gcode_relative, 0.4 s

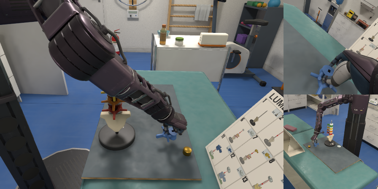R 335 -452 68, 8 15 -98, 86 -51 0, 16, tips 13 20 104, 13 59 105, 5 38 53, -8 36 47, -18 35 43. Base. Camera -80 -731 525, 57 63 -53, 75 -67 2

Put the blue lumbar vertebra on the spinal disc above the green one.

G91 G1 X-0.5 Y0.5 Z41.6 A0.0 B0.0 C0.0 S0.5
